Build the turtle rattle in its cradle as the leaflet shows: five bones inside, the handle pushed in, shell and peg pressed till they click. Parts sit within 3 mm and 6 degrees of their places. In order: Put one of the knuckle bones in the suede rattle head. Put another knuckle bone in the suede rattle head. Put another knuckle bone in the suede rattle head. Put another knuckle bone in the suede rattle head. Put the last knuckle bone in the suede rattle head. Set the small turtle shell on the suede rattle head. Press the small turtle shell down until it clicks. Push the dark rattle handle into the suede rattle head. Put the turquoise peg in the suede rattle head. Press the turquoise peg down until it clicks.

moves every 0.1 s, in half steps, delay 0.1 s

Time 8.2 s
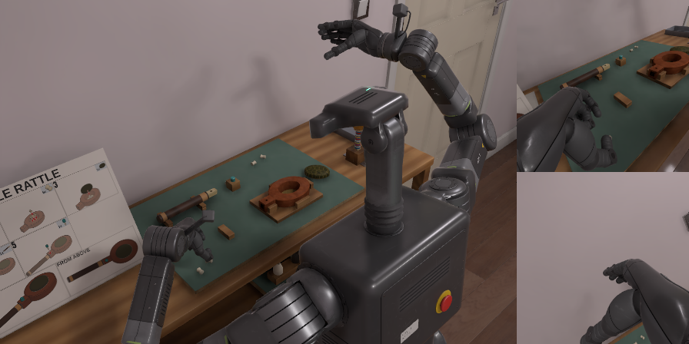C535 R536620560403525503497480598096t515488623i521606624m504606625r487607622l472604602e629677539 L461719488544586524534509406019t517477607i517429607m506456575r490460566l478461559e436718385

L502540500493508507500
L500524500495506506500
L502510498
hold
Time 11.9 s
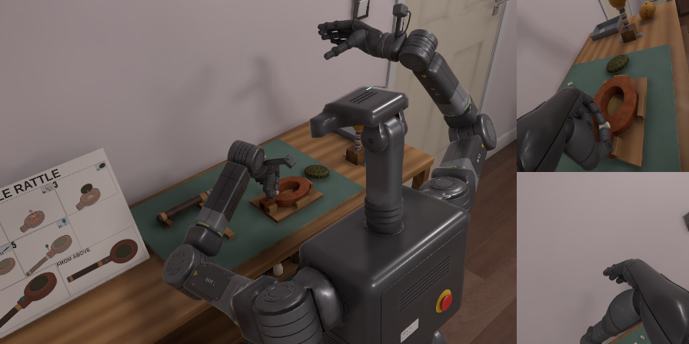C535 R536620560403525503497480598096t515488623i521606624m504606625r487607622l472604602e629677539 L505719542513599499473503404000t518465606i519445608m506455564r490457557l478458552e456706453

L555512564501520512500e544426555
R498498496 L536520542501514508500e532450536
L514512520
hold
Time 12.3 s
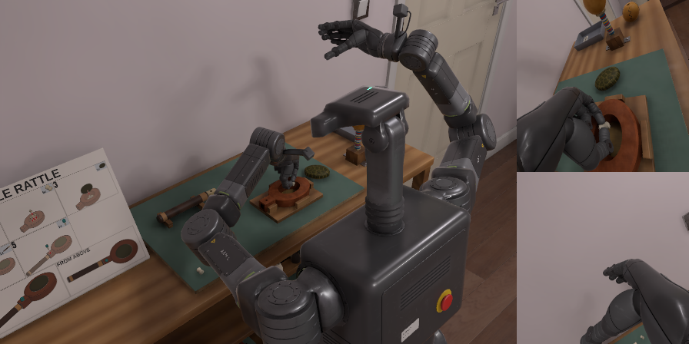C535 R536620560403525503497480598096t515488623i521606624m504606625r487607622l472604602e629677539 L515722553505600497461499408000t518465606i519445608m506455563r490457556l478458551e466692465

Lt500497499i501505497
Lt500499500i501503498
L500498498i501504498m500500502r500500501l501501501
Lr500501502l501501502
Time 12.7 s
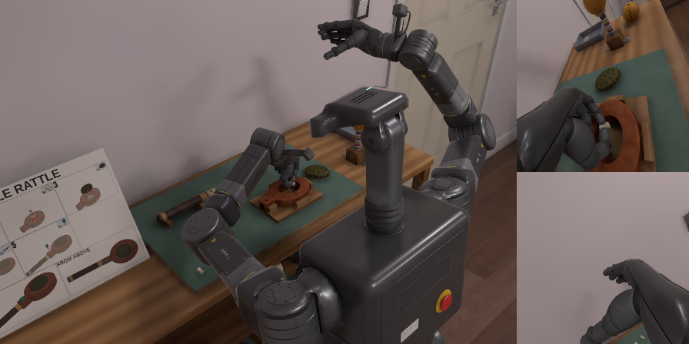C535 R536620560403525503497480598096t515488623i521606624m504606625r487607622l472604602e629677539 L515723554505600498461500408000t518466606i519445608m506455563r490457556l478458551e466691466

Li500502499r500500501l500500501
Lt500499500i499500500m500500499r500500499l500499499e500492502
Lt500501500i500499500
L498496498t500502500i500498500l500500499
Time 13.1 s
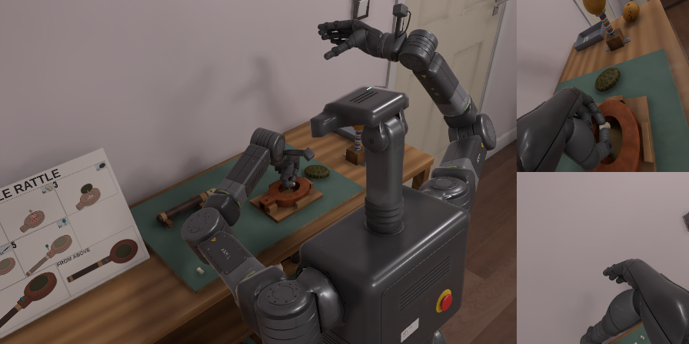C535 R536620560403525503497480598096t515488623i521606624m504606625r487607622l472604602e629677539 L515723554505600498461500408001t518466607i519445608m506455564r490458557l478458552e466691466

Lt500503500i500497500m500500499
Lt500505500i499493500m500501502r500501502l500501501
Lt499509500i499488500m500501506r500500504l500500503
Lt498509500i498488499r500501504l500501504
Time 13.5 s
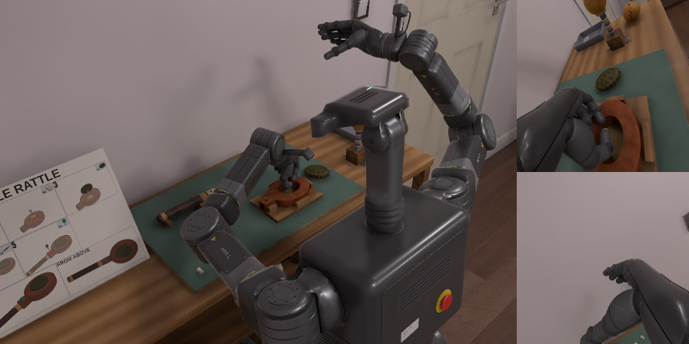C535 R536620560403525503497480598096t515488623i521606624m504606625r487607622l472604602e629677539 L515723554505600498461500408008t518470607i518440608m506456564r490458557l478459552e465690466

Lt499505500m500500506r500503504
Lm500500505r500501505l501503504
Li500499500m500500504r500501505l501502503
Lm500500503r500500502l501500502
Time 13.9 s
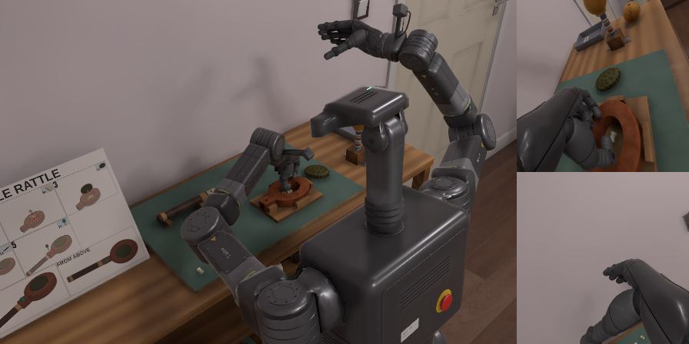C535 R536620560403525503497480598096t515488623i521606624m504606625r487607622l472604602e629677539 L515723554505600498461500408019t517477607i517430608m506457571r491460562l478460556e466690466

L497494494502502502500r500500502l501500502e494490499
L492484485502504502500e481478494
L477480469504508502500e458470479
L456486443508514505500l500500501e432480456
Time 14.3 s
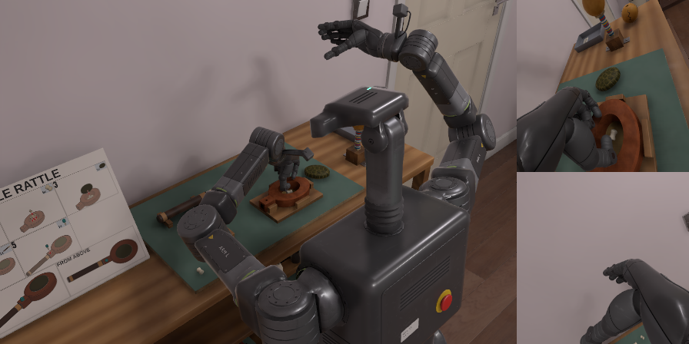C535 R536620560403525503497480598096t515488623i521606624m504606625r487607622l472604602e629677539 L514721553504600499459501409019t517477607i517430608m506457574r491460566l479461559e464688465

L438494421509518507500e415498434
L429498410509520509500
L430500408509522509500
L430498408511524509500e431526412
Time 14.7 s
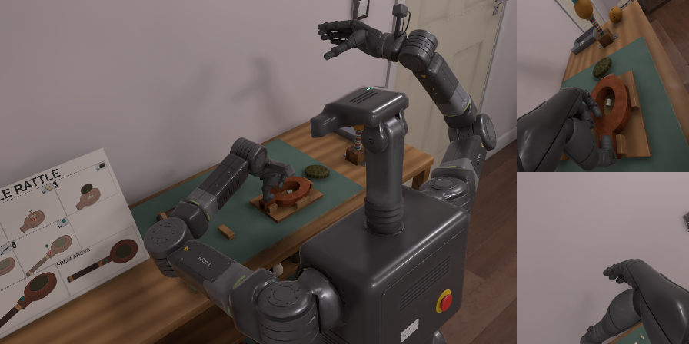C535 R536620559403525503497479598096t515488623i521606624m504606625r487607622l472604602e629677539 L503720540499600505450504414019t517477607i517430608m506457574r491460566l479461560e448687453

L430498408511524509500
L427498410511522509500
L428498408509522509500
L428500408509522509500
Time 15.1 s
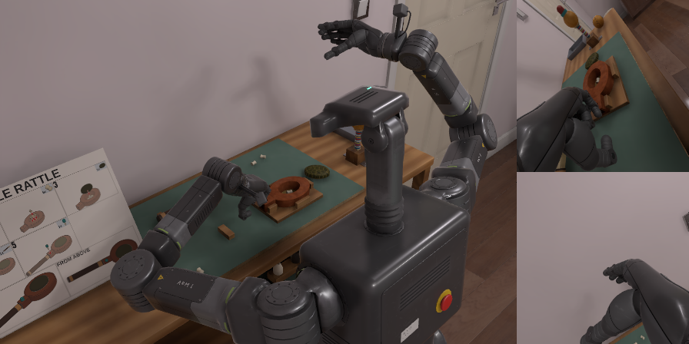C535 R536620560403525503497479598096t515488623i521606624m504606625r487607622l472604602e629677539 L487720520494599514435507424019t517477607i517430608m506457574r491460566l479461560e435691434

L427498410509522507500
L427498410509522507500
L427498410509524509500
L429500410511522509500
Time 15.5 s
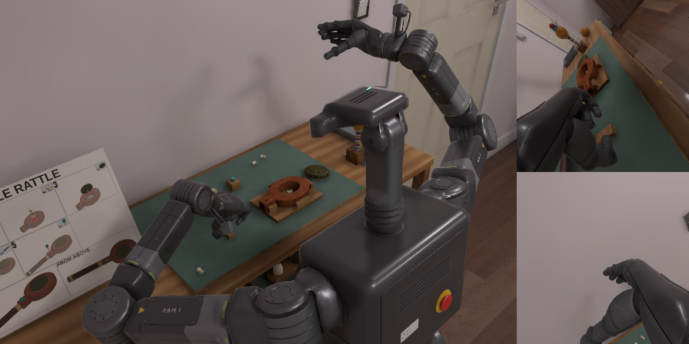C535 R536620560403525503497480598096t515488623i521606624m504606625r487607622l472604602e630677539 L472720502491597523424508436019t517477607i517430608m506457574r491460566l479461560e427693412

L431504412511522509500e492492388
L438516421509520509500e499492399
L449526434507518507500
L463534454506514505500
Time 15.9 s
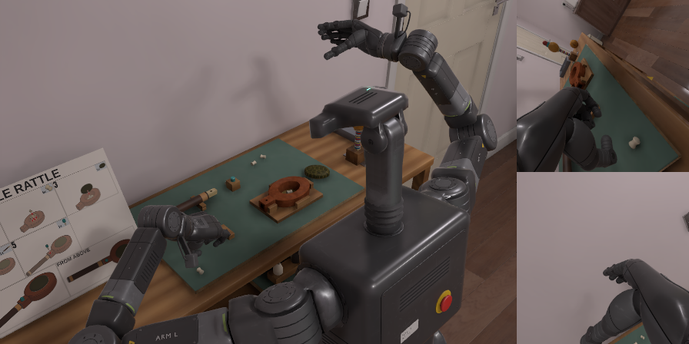C535 R536620560403525503497480598096t515488623i521606624m504606625r487607622l472604602e629677539 L460721487489595531416507447019t517477607i517430608m506457574r491460566l479461560e425692389

L475532469504512504500
L488520485
hold
hold
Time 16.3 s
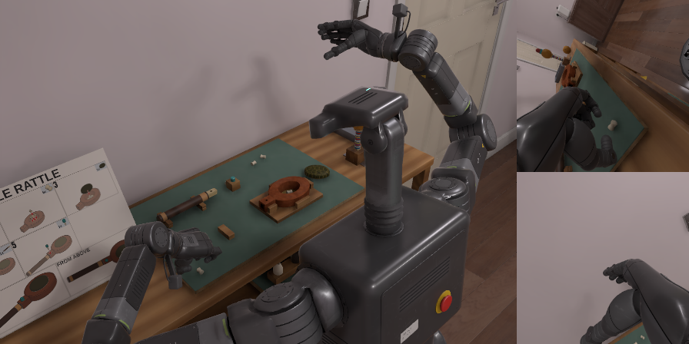C535 R536620559403525503497480598096t515488623i521606624m504606625r487607622l472604602e629677539 L455727481489593534411506454019t517477607i517430608m506457574r491460566l479461560e426693380

hold
hold
hold
L500496498
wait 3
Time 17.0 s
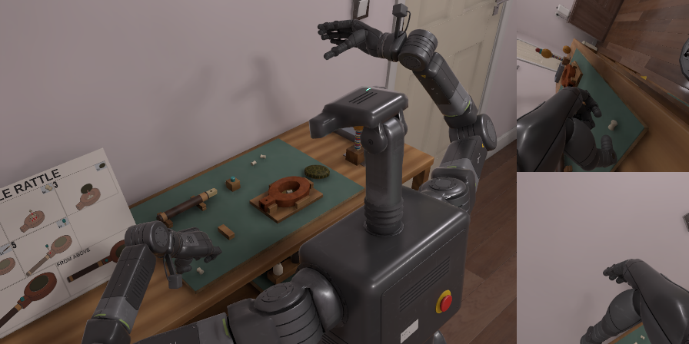C535 R536620560403525503497479598096t515488623i521606624m504606625r487607622l472604602e629677539 L455727481489593534411506454019t517477607i517430608m506457574r491460566l479461560e426693380

L502512500t500495500i500504500
L504524502i500505500
L504528502
L502522500t500498500i500505500
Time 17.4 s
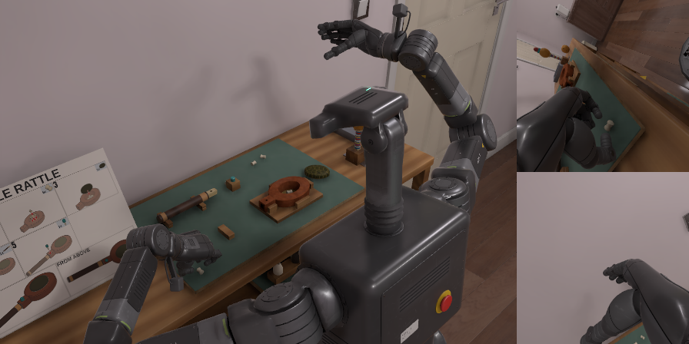C535 R536620559403525503497479598096t515488623i521606624m504606625r487607622l472604602e629677539 L455730481489593534411506454014t517474607i517432608m506457574r491460566l479461560e426694381

L500514500i501505500
L500508498t500498500i500505500
L500502498t500497500i500505500
Lt500496500i500505500
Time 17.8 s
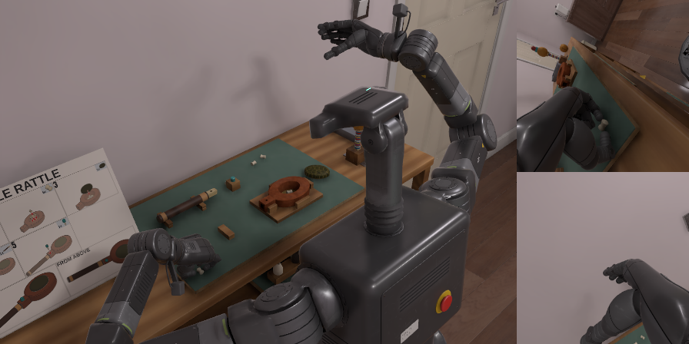C535 R536620559403525503497479598096t515488623i521606624m504606625r487607622l472604602e629677539 L455733481489593534411506454009t517471606i518438608m506457574r491460566l479461560e426695381

Li501505500
Lt501496500i501505500
Lt501496500i501505500
Lt500496500i500505500
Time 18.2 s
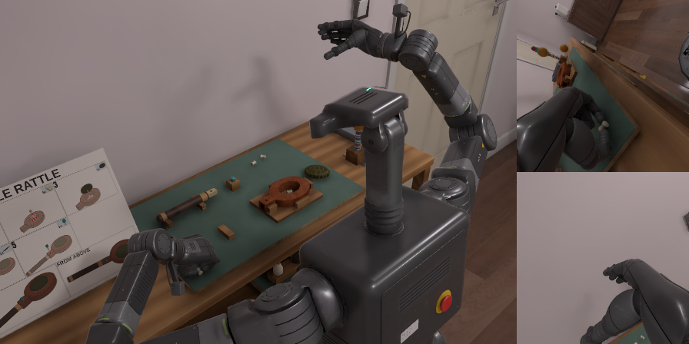C535 R536620560403525503497480598096t515488623i521606624m504606625r487607622l472604602e629677539 L455733481489593534411506454003t517468607i519443608m506457574r491460566l479461560e426695381

Lt500500499i500502499
L498500498t501498498i501503497m500500498r500500498l500500498
L498492500t501497498m500500497r500500497l500500497
L504478502t501496498i501504498m500500497
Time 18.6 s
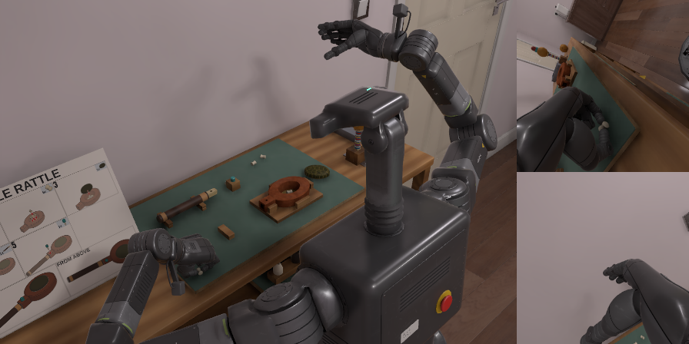C535 R536620560403525503497480598096t515488623i521606624m504606625r487607622l472604602e629677539 L455733481489593534411506454002t517467606i519444608m506457574r491460566l479461559e426695381

L516458518m500500497r500500497l501500497
L531442534t500498499i500504499m500500497r500500497
L544440553500500502500i500503499m500500497l500499498e490486573
L555448564m500500497r499499498e492486590
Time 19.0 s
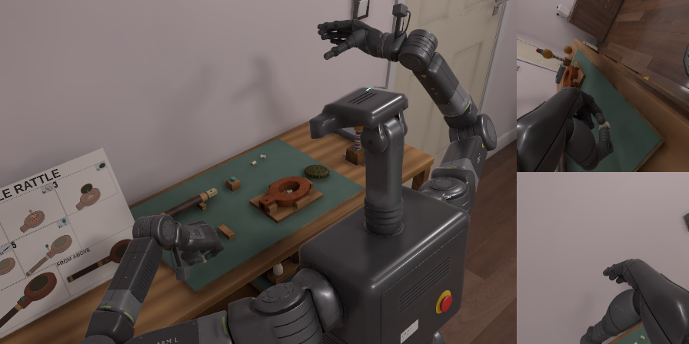C535 R536620559403525503497479598096t515488623i521606624m504606625r487607622l472604602e629677539 L459724486489593534411506454000t518466606i519445608m506457569r491460562l479461555e425694386

L564468575500500502500l500499499
L568488578500500502500
L570496580500500502500
L570498580500500502500i501504498r500499499
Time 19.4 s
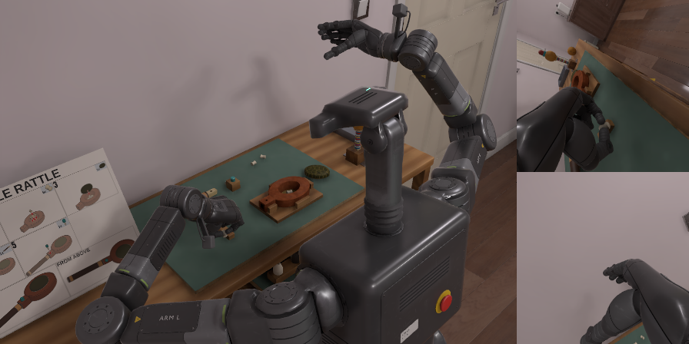C535 R536620560403525503497480598096t515488623i521606624m504606625r487607622l472604602e629677539 L470719500487593533411504454000t518466606i519445608m506457567r490459560l479460554e425693406

L571496582t500497499m500499499r500499498l500499499
L570498580502500502500t500497498i501505497m500499498l500499498
L570496580502500502500t500496498m500499497r500499498e542488597
L570498580500500502500t500495498i501506497r500499498l500500498
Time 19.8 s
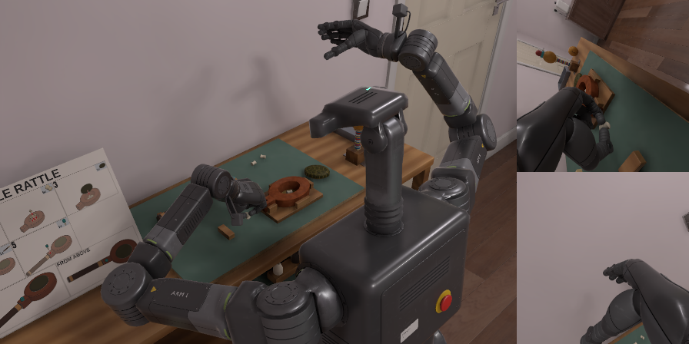C535 R536620560403525503497480598096t515488623i521606624m504606625r487607622l472604602e629677539 L486719519486593533411503454000t518466606i519445608m506456566r490458559l478459553e431693427

L570498580500500502500t500495497m500500498r500499498
L568498580
L568498580502500502500l500499499
L566500576
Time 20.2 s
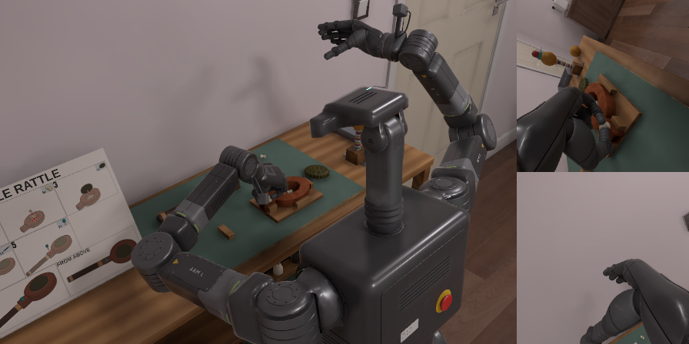C535 R536620560403525503497480598096t515488623i521606624m504606625r487607622l472604602e629677539 L501719536485594532411501454000t518465606i519445608m506455563r490457557l478459551e442690446

L554510558502500502500
L536518542
L516516520
L506506505t500497499i500505497r500499499
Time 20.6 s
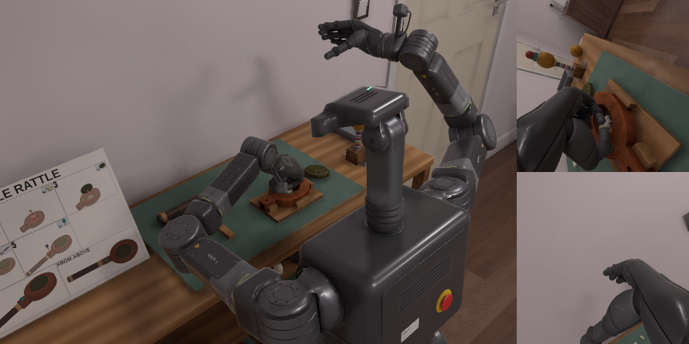C535 R536620560403525503497480598096t515488623i521606624m504606625r487607622l472604602e629677539 L510721547483593532411500454000t518465606i519445608m506456563r490457556l478458551e454690458

Lt500499500i500503498m500500501r500500501l501501501
L498498496500500500500m500500502l501501502
L498498498r500501502
Lt499498499m500500502r500501502
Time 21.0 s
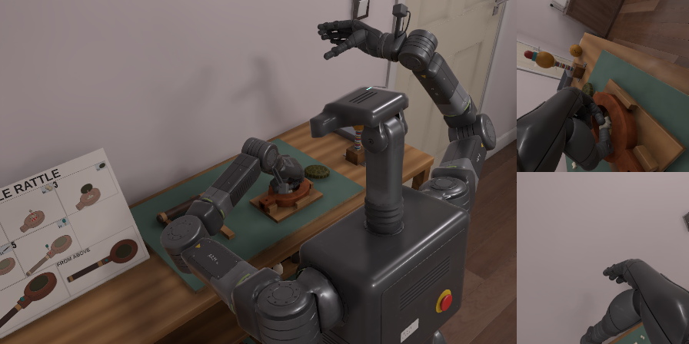C535 R536620560403525503497480598096t515488623i521606624m504606625r487607622l472604602e629677539 L511723548483593532411500454001t518466607i519445608m506456564r490457557l478459552e455690459

hold
hold
hold
L498496496m500500501l500501501
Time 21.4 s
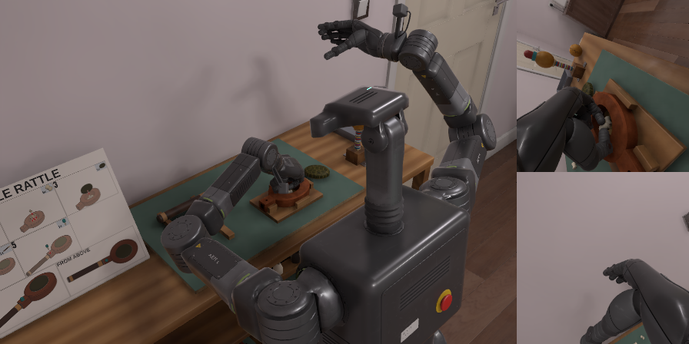C535 R536620560403525503497480598096t515488623i521606624m504606625r487607622l472604602e629677539 L511722548483593532411500454001t517466607i519445608m506456566r490458559l478459553e456690459

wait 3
Rm500499500
Ri498500500m500485500r500492501l500499501
Ri496500500m500453485r500462496l502480507
Ri495500500m501444465r502437471l505448498
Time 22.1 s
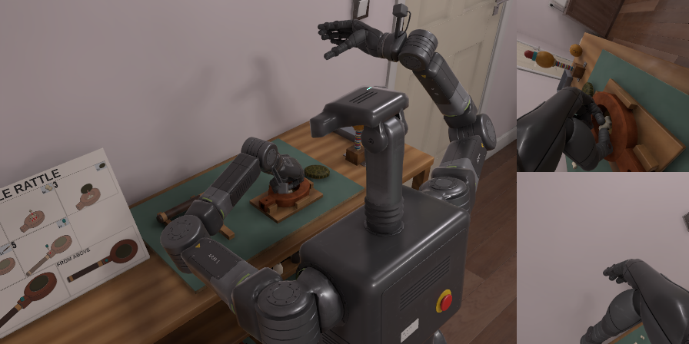C535 R536620560403525503497480598096t515488623i521606624m504606625r487607622l472604602e629677539 L511722548483593532411500454001t517466607i519445608m506456567r490458559l478460554e455690459

Rm502457453r502445450l507437471
Ri498500500m502481463r502472451l505457452
Rr501495472l502486460
Rl500500481
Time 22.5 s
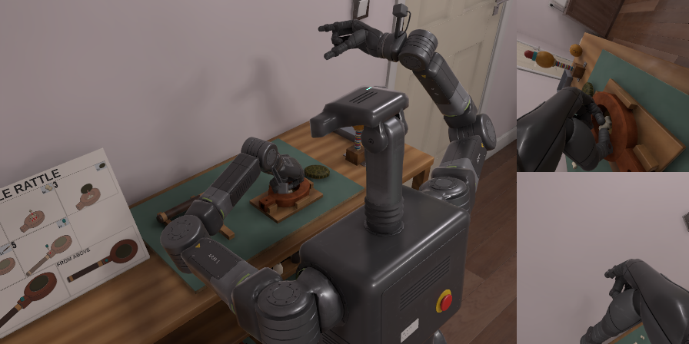C535 R536620560403525503497480598072t515488623i516604624m506545580r489540577l479538579e629677539 L511722548483593532411500454001t517466607i519445608m506456567r490458559l478460554e455690459

Rr500501497
Rr500500498l501500498 Lt500499499i500501499
L500496496t501500500i500501500
Lt500501500i500499500
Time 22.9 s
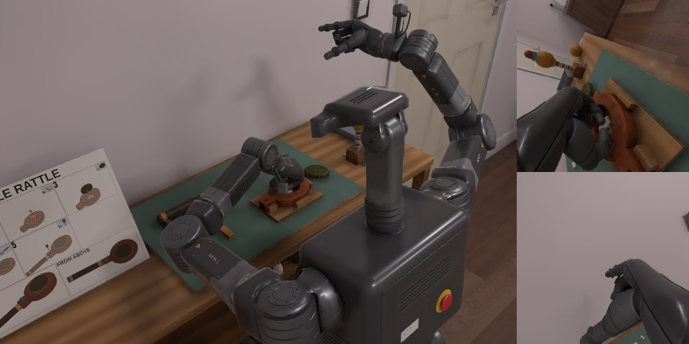C535 R536620560403525503497480598072t515488623i516605624m506543575r490540567l478539560e629677539 L511722548483593532411500454001t517466607i519445608m506456567r490458559l478460554e455690459

Lt500502500i500498500
Lt500503500i500497500
Lt500505500i499493500m500500502r500500501l500500501
Lt499509501i498489500m500501504r500500503l500500503
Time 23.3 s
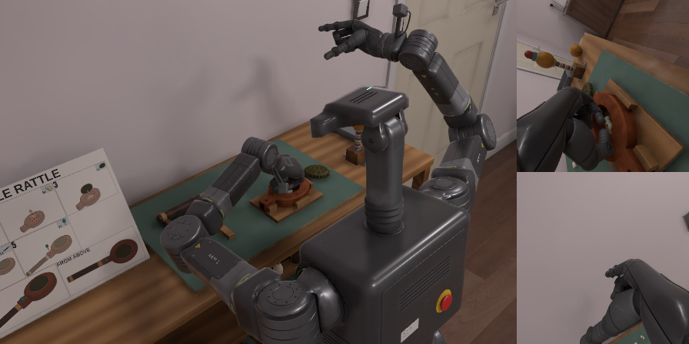C535 R536620560403525503497480598072t515488623i516605624m506543575r490540566l479539560e629677539 L511722548483593532411500454003t517467607i519444608m506456567r490458559l478460554e455690459

Lt499509500i498488499m500501505r500500504
Lt500505500m500500505l500500503
hold
Li500499500m500500502r500500502l500500502
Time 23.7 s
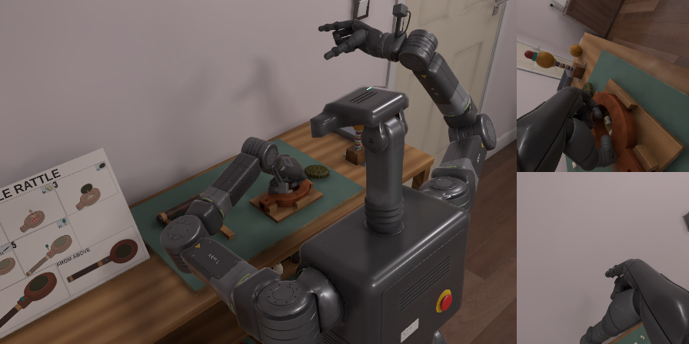C535 R536620560403525503497480598072t515488623i516605624m506543575r490540566l479539560e629677539 L511722548483593532411500454019t517477607i517431608m506457572r490458563l478460557e455690459

hold
Lm500500501l501500501
Lr500501501
L496490496500496498500l501501501
L489476491501490494500r500501501e487488493
L478464481503482490500
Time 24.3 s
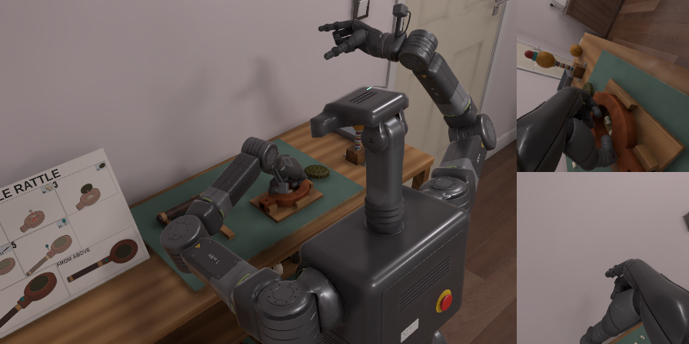C535 R536620560403525503497480598072t515488623i516605624m506543575r490540566l479539560e629677539 L510722547484593532412500453019t517477607i517429607m506456574r490459565l479460559e455690459

L469458472504474484500
L458462465504470480500
L450474460502468480500
L446484458502466480500
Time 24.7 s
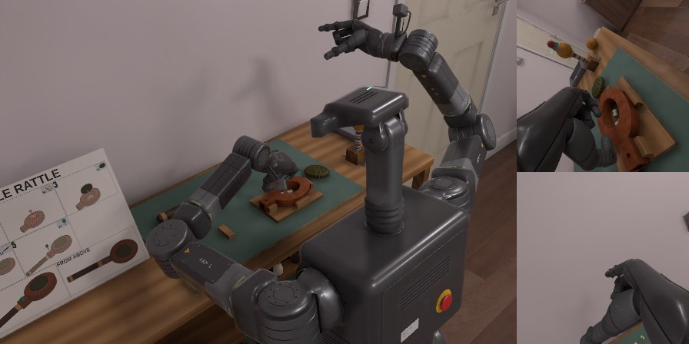C535 R536620560403525503497480598072t515488623i516605624m506543575r490540566l479539560e629677539 L506715544487594531419508442019t517477607i517429607m506456574r490460566l479461560e448689452

L447486456504466480500
L447486456504466480500
L447488456502468480500
L447488456502468480500
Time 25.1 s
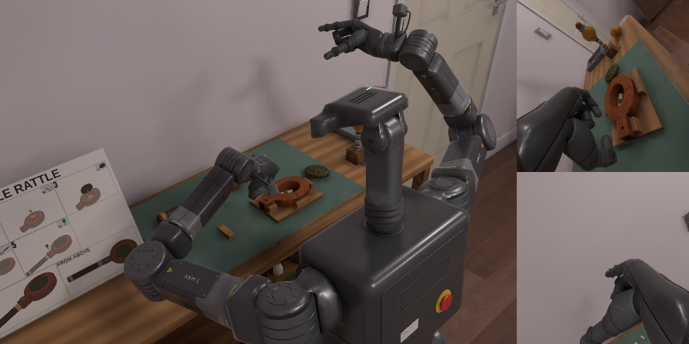C535 R536620560403525503497480598072t515488623i516605624m506543575r490540566l479539560e629677539 L495712536493595531437520425019t517477607i517429607m506456574r490460566l479461560e439693440

L445488454502466480500e469510436
L445486454504466482500
L445486456504468482500
L447488456502468480500
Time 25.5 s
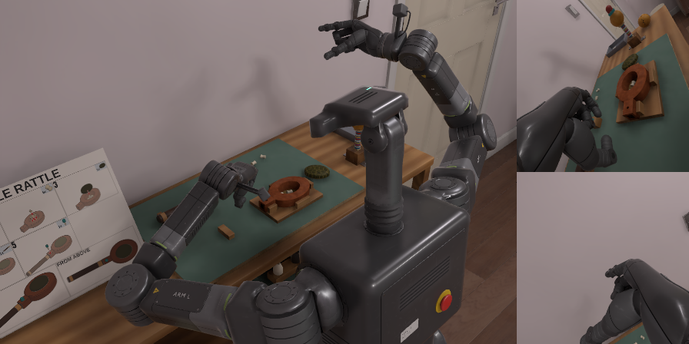C535 R536620560403525503497480598072t515488623i516605624m506543575r490540566l479539560e629677539 L483710526499594533463530412019t517477607i517429607m506456574r490460566l479461560e432695427

L445488456502466480500
L445488454502466480500
L447488454504468480500
L445488456504466480500
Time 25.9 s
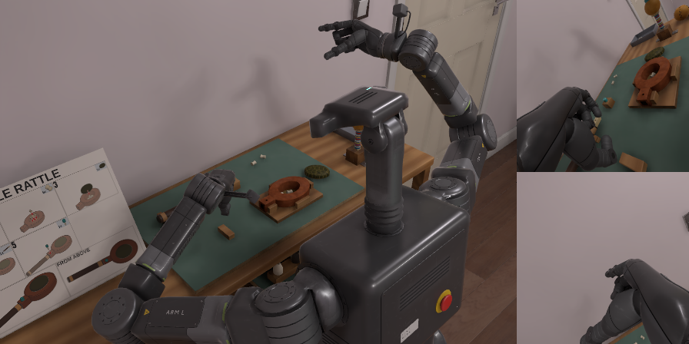C535 R536620560403525503497480598072t515488623i516605624m506543575r490540566l479539560e629677539 L472707517504594535489535407019t517477607i517429607m506456574r490460566l479461560e429698415

L445488456502466480500
L447488456502468480500
L447488454504468482500
L447488454504466482500
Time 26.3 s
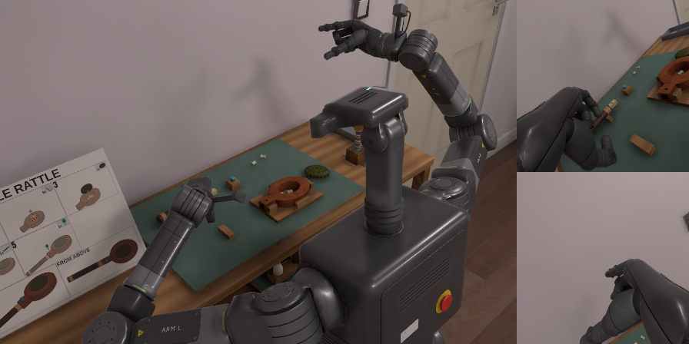C535 R536620560403525503497480598072t515488623i516605624m506543575r490540566l479539560e629677539 L461705509509592539516537408019t517477607i517429607m506456574r490460566l479461560e427700402

L447488454502466480500e496490443
L447488456502468480500
L448488456502470482500
L461490468502476486500
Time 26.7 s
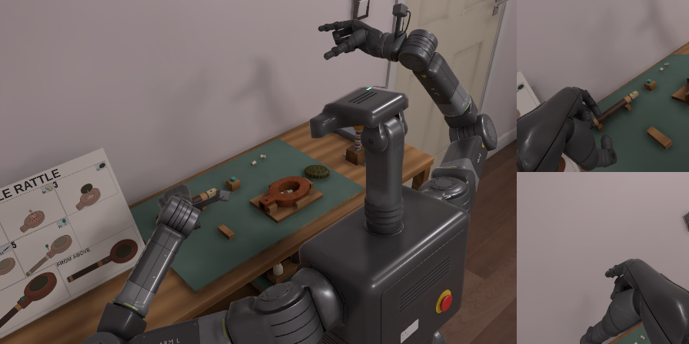C535 R536620560403525503497480598072t515488623i516605624m506543575r490540566l479539560e629677539 L450703500512589543541535416019t517477607i517429607m506456574r490460566l479461560e426699391

L482494482
L496498496
hold
hold
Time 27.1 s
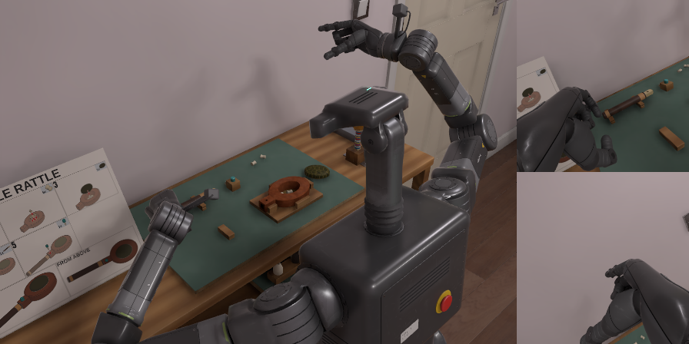C535 R536620559403525503497479598072t515488623i516605624m506543575r490540566l479539560e629677539 L445702496513588545552533421019t517477607i517429607m506456574r490460566l479461560e427698386

hold
hold
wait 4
R495498493498496504500 L500500498
R488496485491492507500
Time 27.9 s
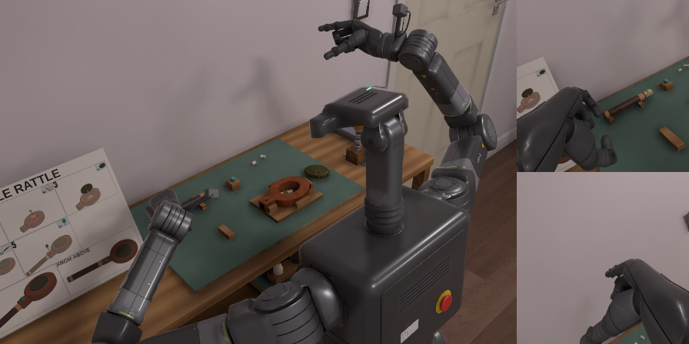C535 R536620560403525502497480598072t515488623i516605624m506543575r490540566l479539560e629677539 L445702496512588545552533421019t517477607i517429607m506456574r490460566l479461560e427698386

R479496476485486512500e498500502
R471494467478478518500e500500500
R466492460469472523500e500500500
R463488452459466526500e498500502
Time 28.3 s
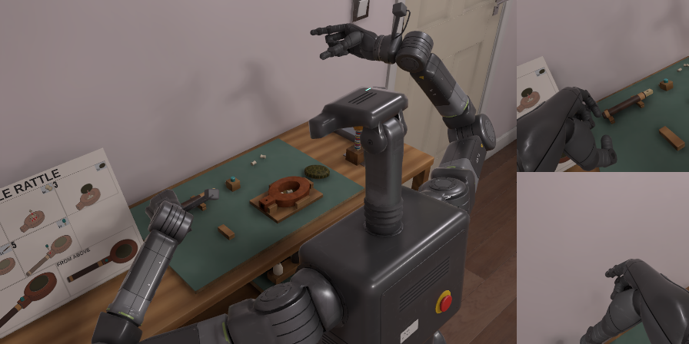C535 R531619554402515488487491599072t515488623i516605624m506543575r490540566l479539560e629677539 L445702496512588545552533421019t517477607i517429607m506456574r490460566l479461560e426698386

R460486443449462529500e496502504
R462480440438456533500e494504503
R467474438428452536500e494504503
R472470443416450535500e494502503
